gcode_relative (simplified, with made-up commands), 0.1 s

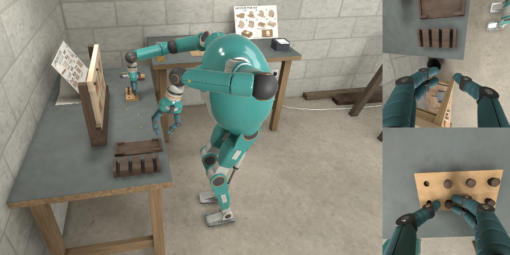R 500 -371 798, -1 0 -100, 1 -100 0, 21, tips 0 -20 146, 12 18 147, -12 18 147. L 396 398 1021, 28 0 -96, -96 3 -28, 27, tips 0 23 146, 12 -22 147, -12 -22 147. Base. Camera 481 1363 1703, -16 -80 -57, -98 19 1

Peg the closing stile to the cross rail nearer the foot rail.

T1 G91 G1 X0.0 Y0.0 Z0.0 A0.0 B0.0 C0.0 S14.1
T1 M100 (thumb) 0.0 5.1 0.0
T1 M100 (index) 0.0 -5.1 -0.1
T1 M100 (middle) 0.0 -5.0 -0.1
T2 G91 G1 X0.0 Y0.0 Z0.0 A0.0 B0.0 C0.0 S27.8
